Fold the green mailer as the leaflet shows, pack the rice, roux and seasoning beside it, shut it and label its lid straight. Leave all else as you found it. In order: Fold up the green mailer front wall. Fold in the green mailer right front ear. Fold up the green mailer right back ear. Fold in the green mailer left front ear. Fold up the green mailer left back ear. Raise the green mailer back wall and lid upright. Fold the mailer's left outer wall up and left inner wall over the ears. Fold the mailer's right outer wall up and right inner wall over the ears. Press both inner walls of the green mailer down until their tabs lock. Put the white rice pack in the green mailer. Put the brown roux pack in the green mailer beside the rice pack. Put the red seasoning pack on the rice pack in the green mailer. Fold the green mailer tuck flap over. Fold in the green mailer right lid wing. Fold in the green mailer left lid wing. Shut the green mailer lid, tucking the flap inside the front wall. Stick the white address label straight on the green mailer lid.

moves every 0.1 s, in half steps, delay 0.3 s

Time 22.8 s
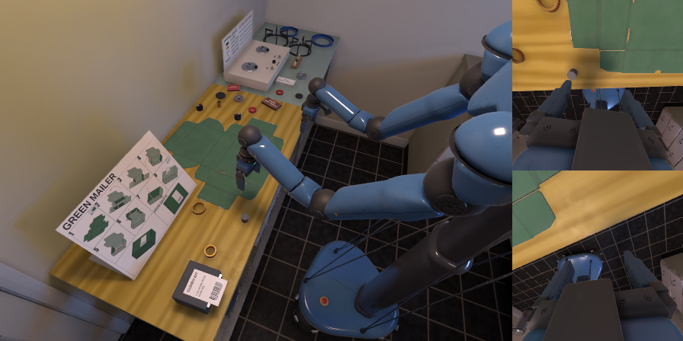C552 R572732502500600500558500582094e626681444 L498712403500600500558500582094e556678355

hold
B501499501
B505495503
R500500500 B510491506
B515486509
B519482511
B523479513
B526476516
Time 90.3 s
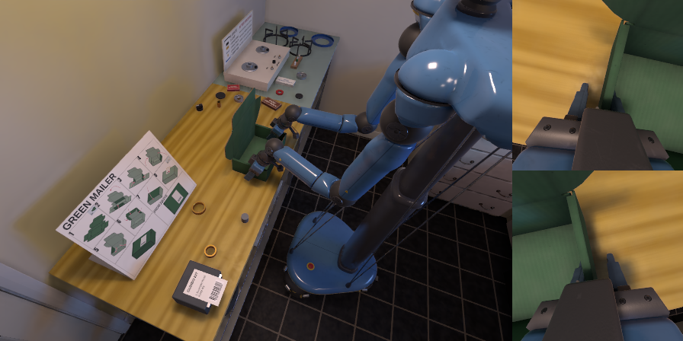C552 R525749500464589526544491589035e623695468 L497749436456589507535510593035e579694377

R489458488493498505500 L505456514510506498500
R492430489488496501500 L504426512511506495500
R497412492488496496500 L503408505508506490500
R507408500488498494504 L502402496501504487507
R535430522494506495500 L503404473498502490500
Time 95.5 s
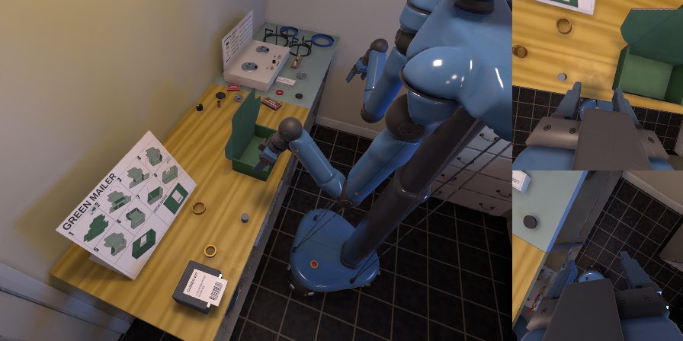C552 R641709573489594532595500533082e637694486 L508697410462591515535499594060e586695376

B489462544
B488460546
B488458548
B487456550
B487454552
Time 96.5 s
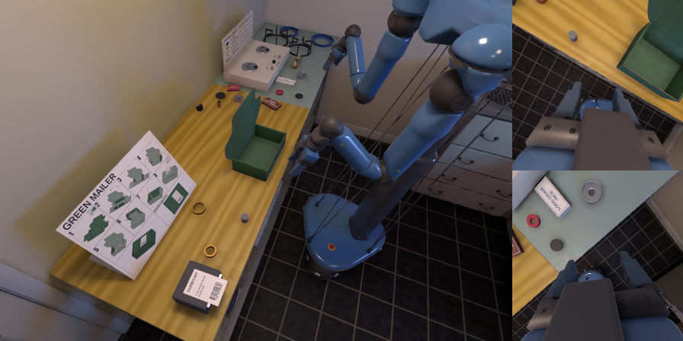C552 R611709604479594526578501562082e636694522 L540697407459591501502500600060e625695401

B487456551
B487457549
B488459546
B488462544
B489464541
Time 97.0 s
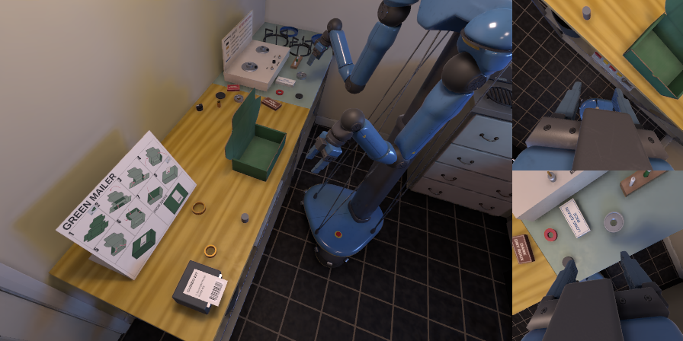C552 R588709618474594521564501577082e629694542 L558697410459591493482500598060e643695421

B490467538
B491470534
B491474530
B492478526
B494482521
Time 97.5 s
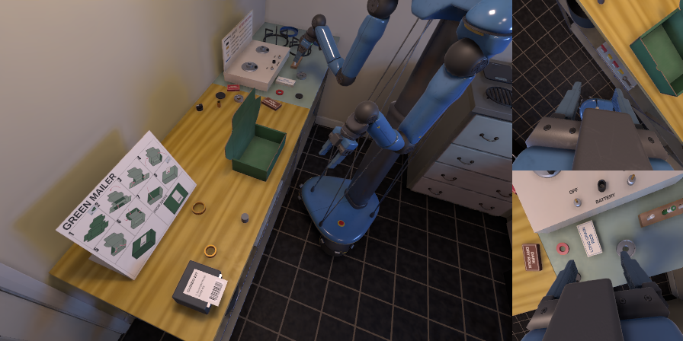C552 R568709626471594516551501586082e621694557 L573697416461591486466500594060e655695441

B496486516
B497490511
B498495507
hold
hold
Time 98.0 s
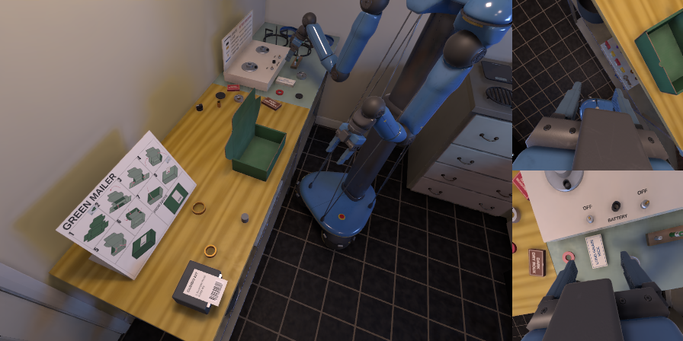C552 R557709628469594514542501591082e616694565 L581697420462591483457500590060e660695452

hold
hold
hold
hold
R498502501 L498502501
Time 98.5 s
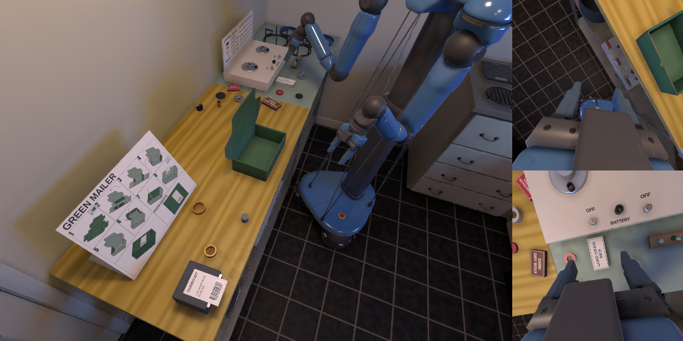C552 R555709628469594513541500591082e615694565 L582697420463591482456500590060e660695453

R500512500e500512500 L500512500e500512500
R502526499e500528500 L502526499e500528500
R502538499e500540500 L502538499e500540500
R500548500e502542496 L500548500e504542502
R500552500e504542495 L500552500e507542503
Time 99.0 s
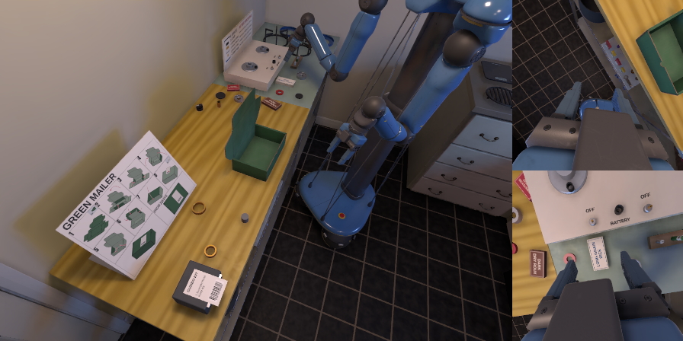C552 R555710628469594513541501591082e615695565 L581698420463591482456500590060e660695453

R500544500e502542499 L500544500e503542501
R500540500e500542500 L500540500e500542500
R500540500e500540500 L500540500e500540500
R500540500e500540500 L500540500e500540500
R500538500e498540501 L500538500e499540498
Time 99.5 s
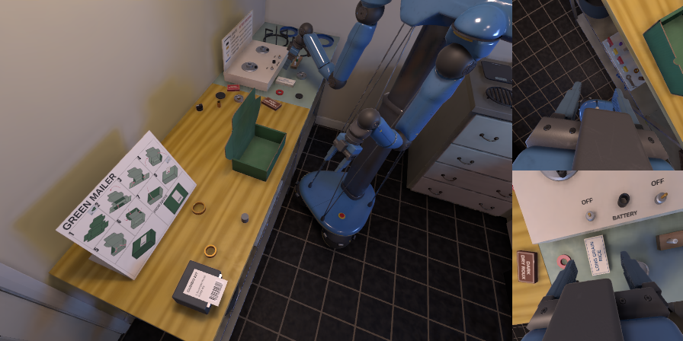C552 R555723628469594513541501591082e616706565 L582711420463591482456500590060e662707454

R500536500e498540501 L500536500e497540499
R500528500e496540505 L500528500e493540497
R500516500e496528505 L500516500e491528497
L500504500
hold
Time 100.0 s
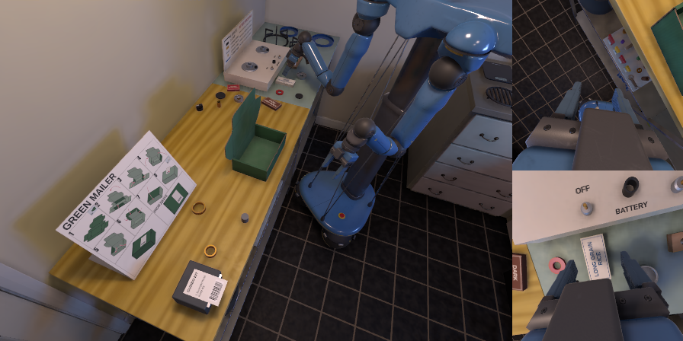C552 R555734628469594513541501591082e616717565 L582722420463591482456500590060e661718454

hold
hold
R502502499
R503514493500498500500
R505526489500496500497
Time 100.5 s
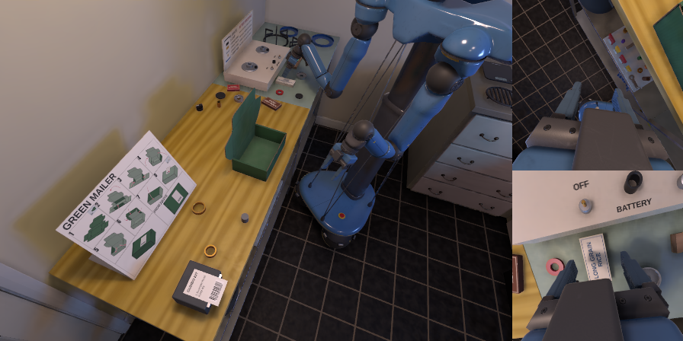C552 R555736628469594513541501591082e615721566 L581724420463591482456500590060e660721453

R506538488
R505544489501498502500
R503544493
R502538499500500500496
R500530500
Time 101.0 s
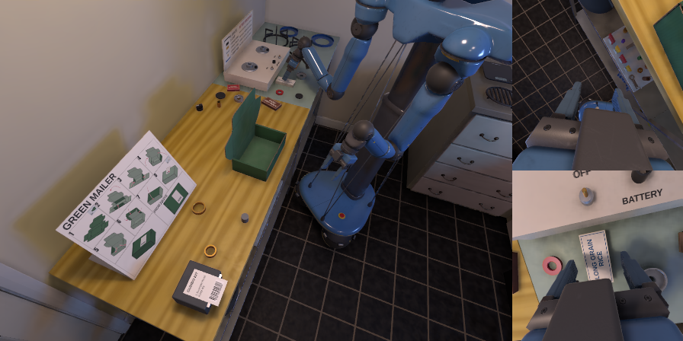C552 R556741626469594513540501592082e618722562 L581724420463591482456500590060e660721453

R500520500
hold
hold
R500500500500500500496
hold
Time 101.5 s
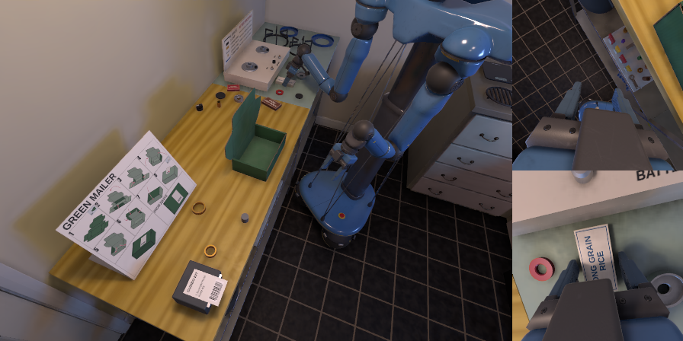C552 R556750625469594513539501592075e621722558 L581724420463591482456500590060e660721453

R500500500500500500496
hold
R500498500500500500496
hold
R500500500500500500496
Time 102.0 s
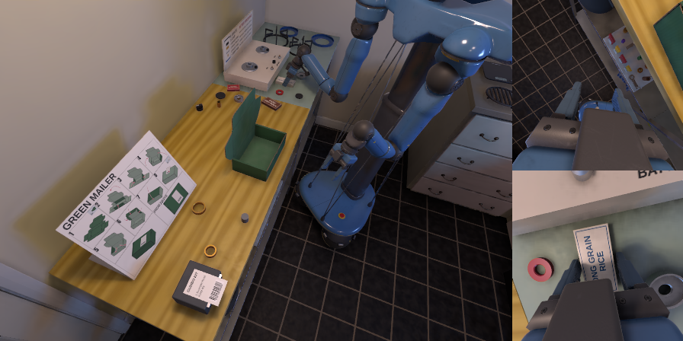C552 R556751625469594513539501592067e621722558 L582724420463591482456500590060e660721453

hold
R500500500500500500496
hold
R500500500500500500496
hold
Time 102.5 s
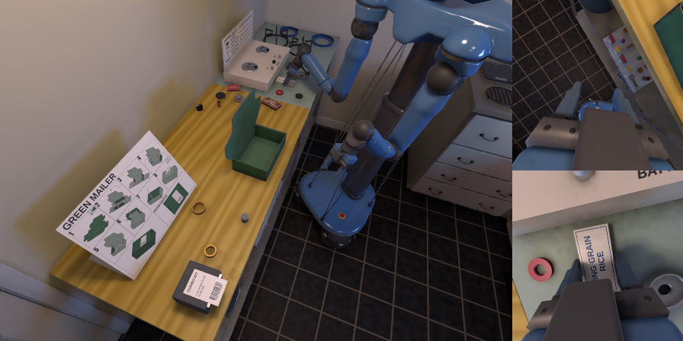C552 R556751625469594513539501592059e621722558 L582724420463591482456500590060e660721453

R500496500
R501486502
R501468502
R500446500
R500428500501500502500
R500420500505500504500
R500422500508500509500
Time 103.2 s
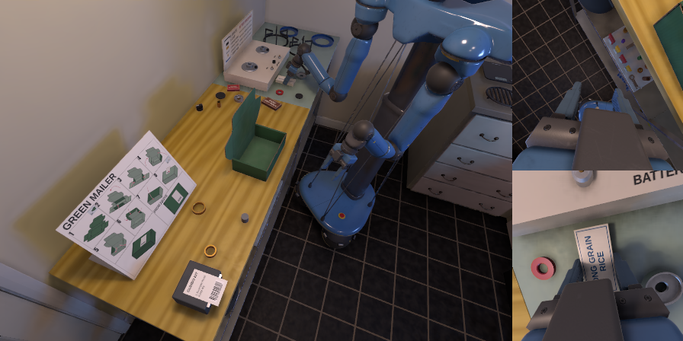C552 R556747625469594513539500592056e620722559 L581724420463591482456500590060e660721453

R500438500508502509500
R500460500507502507500
R500480500
hold
hold
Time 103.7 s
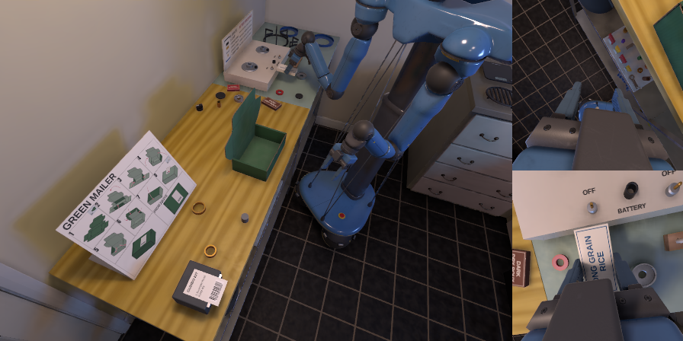C552 R556728625464592518540497592056e617721564 L581724420463591482456500590060e660721453

hold
hold
hold
R503498498
hold
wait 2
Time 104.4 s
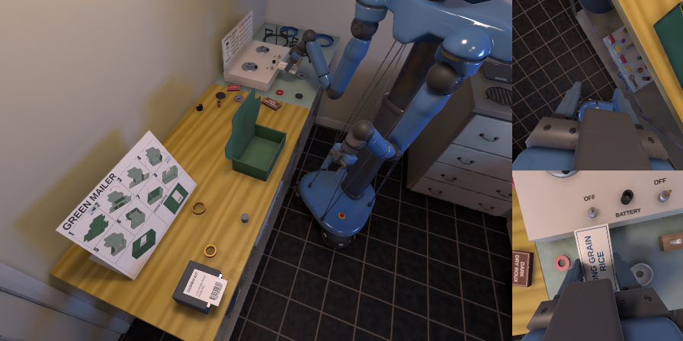C552 R556725625463591520540497592056e616721564 L581724420463591482456500590060e660721453

R496498483
R491498460
R486498431
R483500409499500498500
R482500400
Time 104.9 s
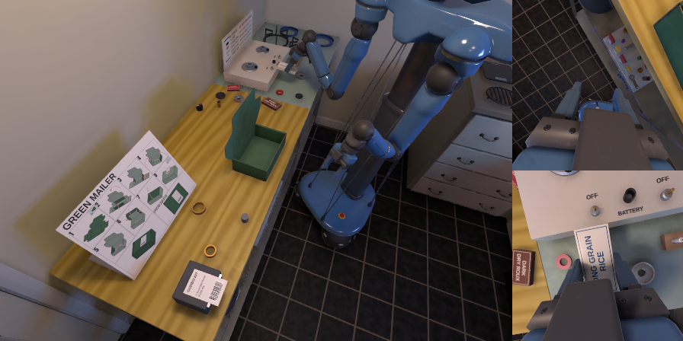C552 R556725623463591520540497592056e617721563 L581724420463591482456500590060e660721453

R481500399497500499500
R481500399
R480500397497500499500
R480498397
R480498397
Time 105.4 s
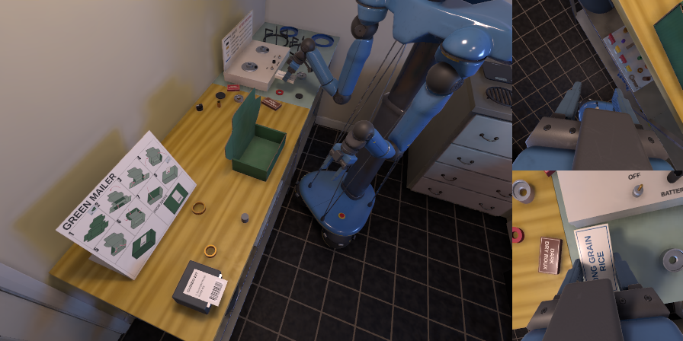C552 R551725597464591520541496591056e624722554 L582724420463591482456500590060e660721453

R480500397498498504500
R480500397497498507500
R480500397496496508500
R480500397494496509500
R480500397494496509500
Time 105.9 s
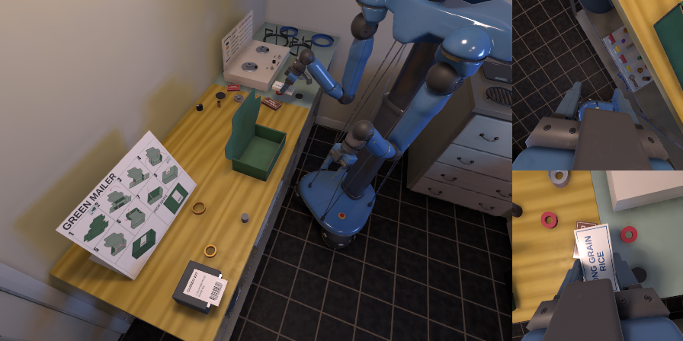C552 R546725569463591519540498591056e629722554 L581724420463591482456500590060e660721453

R480500397494496509500
R480500397493496507500
R479498396493498505500
R479498396494498502500
R479494396493496500500
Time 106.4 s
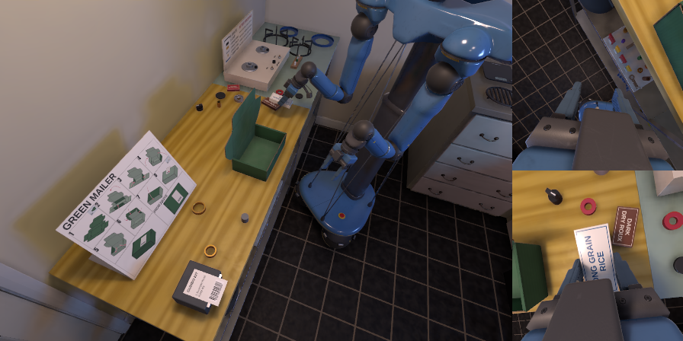C552 R540726541455588514538504593056e627722556 L582724420463591482456500590060e660721453

R481484399491496501500
R482476400492496506500
R483468402491496508500
R483464405491494508500
R470474408494496502500
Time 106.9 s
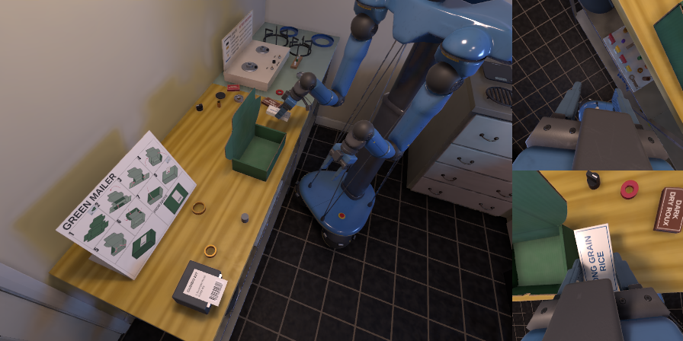C552 R535723513452588508535511593056e614721548 L581724420463591482456500590060e660721453

R457494413497500492500
R444518422503504483500
R436540435510508476500
R444562454512508475500
R459578470511506480500
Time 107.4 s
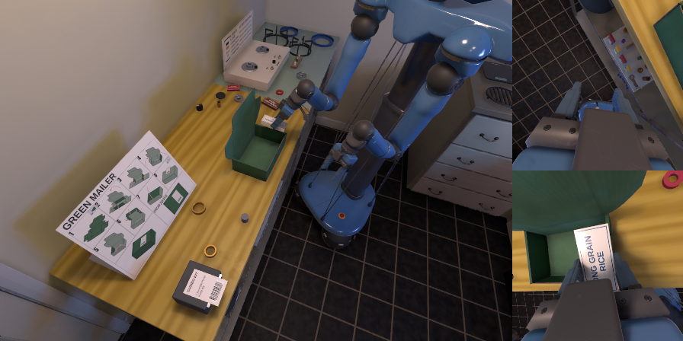C552 R526718488453588503534515593056e601716532 L582724420463591482456500590060e660721453

R481592486506504488500
R496596498
R502578503
R501552504
R499530503
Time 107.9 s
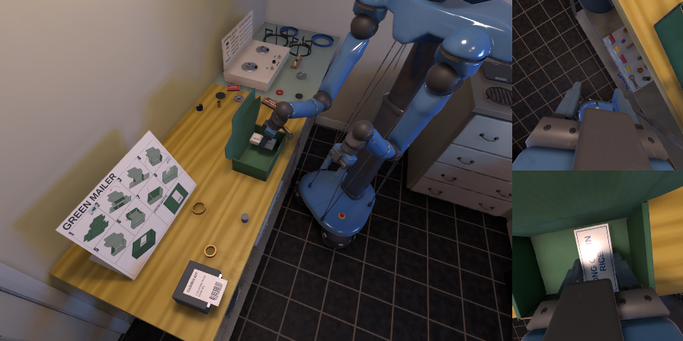C552 R515739478469594514541499591056e588708521 L581724420463591482456500590060e660721453

R501518502500500500515
R501508502
hold
hold
hold
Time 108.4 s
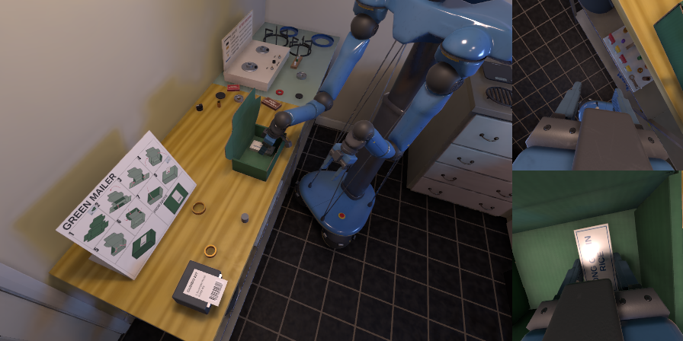C552 R515750478469594514540500591056e591710524 L581724420463591482456500590060e660721453

R500500500
hold
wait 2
R500480500
R500458500
R500428500
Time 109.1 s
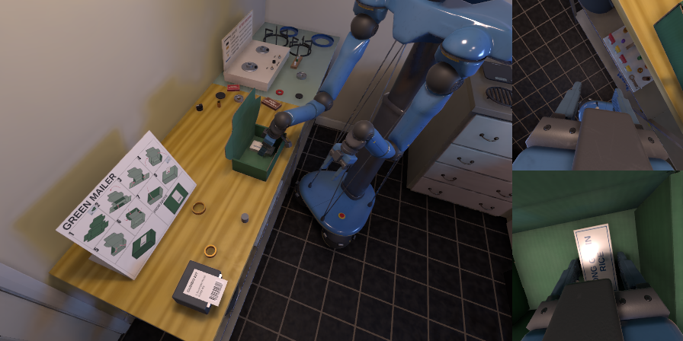C552 R515750478469594514540500591071e591710524 L581724420463591482456500590060e660721453

R501408504
R506412523498502504500
R515430546496502508500
R523460574494502512500
R527486598494506512503
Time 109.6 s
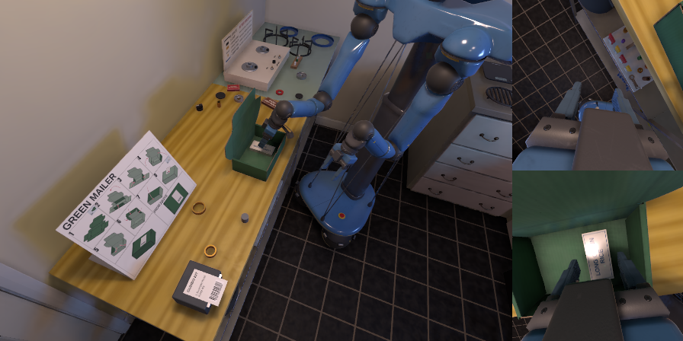C552 R515733479468594513540501592071e588708522 L581724420463591482456500590060e660721453

R531496608495508511500
R530498606497508509504
R528502607500508507500
R525504609502510503500
R522508609503512501500
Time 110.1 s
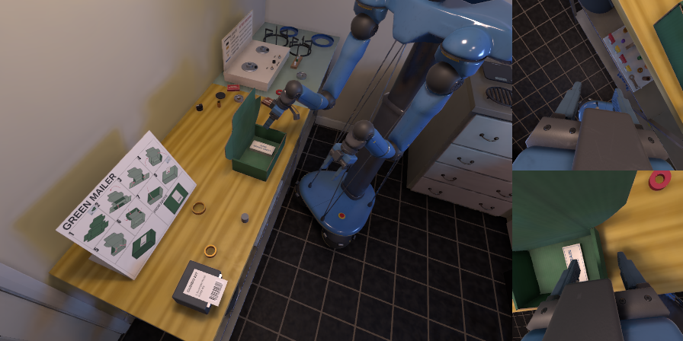C552 R522725502459591509544510589075e597716534 L582724420463591482456500590060e660721453

R519512608503512501500
R517516608503512498500
R512518609505514494503
R509522608506514491500
R507524605504514488505
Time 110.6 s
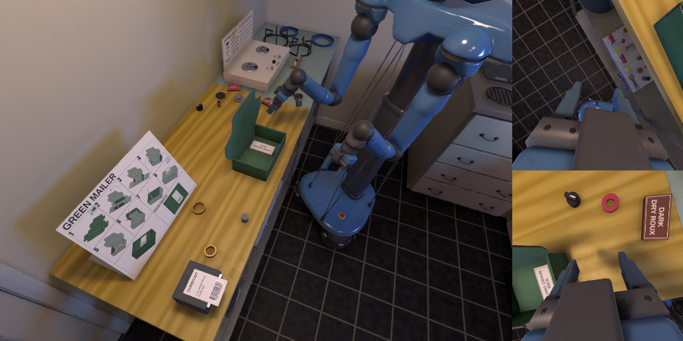C552 R529727531458590514552511585075e611721548 L581724420463591482456500590060e660721453

R504526604503516486500
R504524600503514486500
R503520578502510489500
R502512552501506494500
R501506526
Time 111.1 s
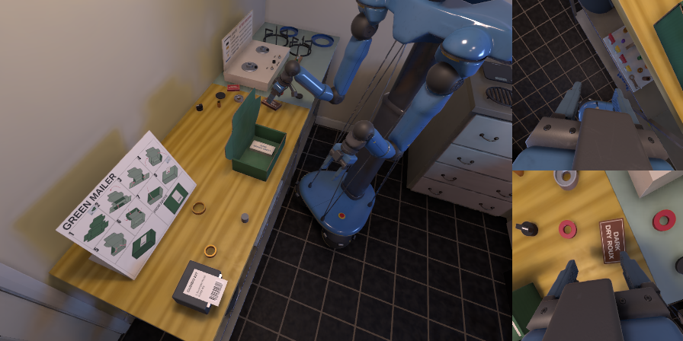C552 R531733560470593521563503577080e615722554 L582724420463591482456500590060e660721453

R500502507500502500500
hold
hold
R500514500
R501528502
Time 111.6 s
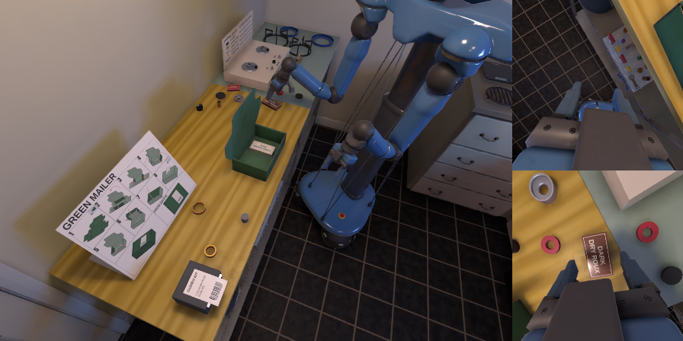C552 R531735570475594522566500575080e614722555 L582724420463591482456500590060e660721453

R501540502
R500544500501500502496
R500544500
R500536500500500500500
R500528500
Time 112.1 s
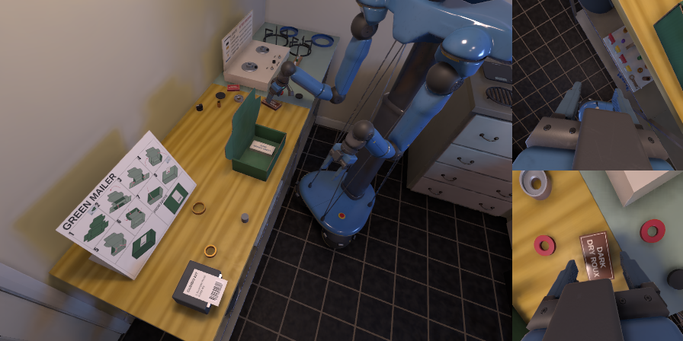C552 R531742570475594523567500575080e617722555 L582724420463591482456500590060e660721453

R500518500
hold
hold
hold
R500500500500500500496
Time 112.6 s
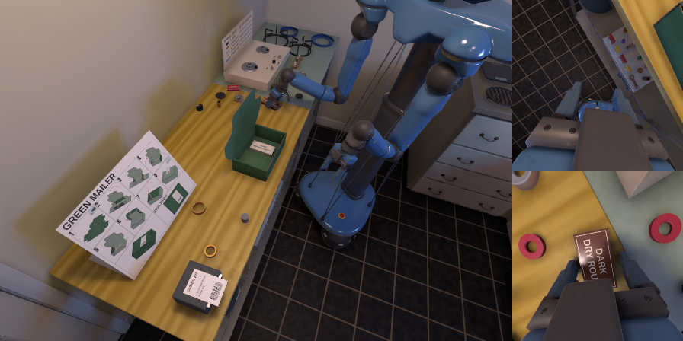C552 R531750570475594523567500575080e621722555 L581724420463591482456500590060e660721453

R500500500500500500496
R500500500500500500496
R500500500500500500496
R500500500500500500496
R502498499500500500496
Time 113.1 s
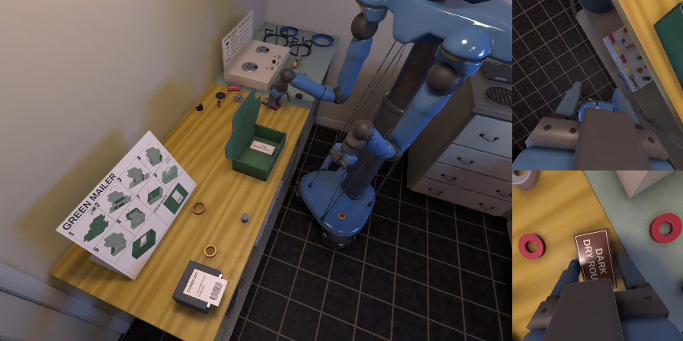C552 R531750570475594523567500575070e621722555 L582724420463591482456500590060e660721453

R502498499500500500496
R500500500500500500496
R500500500500500500496
R501500502500500500496
hold
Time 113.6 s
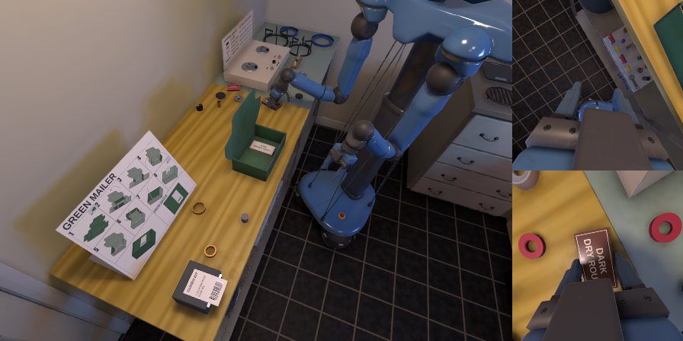C552 R531750570475594523567500575060e621722555 L582724420463591482456500590060e660721453

R500496500
R500484500500500500496
R500466500
R500442500
R500426500
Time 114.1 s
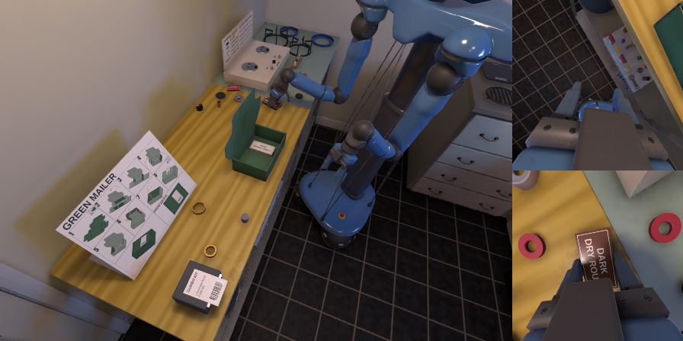C552 R531750570475594523567500575058e621722555 L582724420463591482456500590060e660721453

R500436500501500502500
R500456500
R500478500499500503500
R500494500
hold
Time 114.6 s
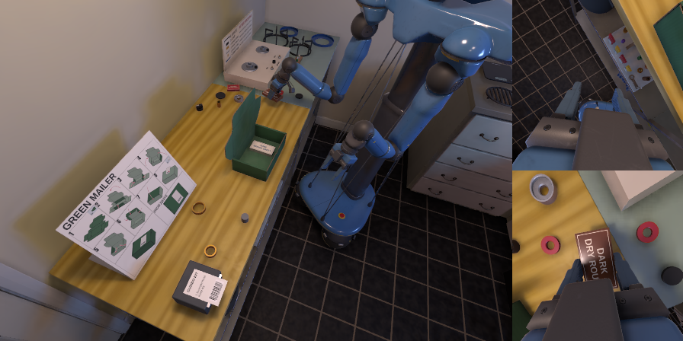C552 R531735570474594523566500575058e615722555 L581724420463591482456500590060e660721453

hold
R501492484502498503500
R505482465501494509500
R507470439500490514500
R509460418499488520500
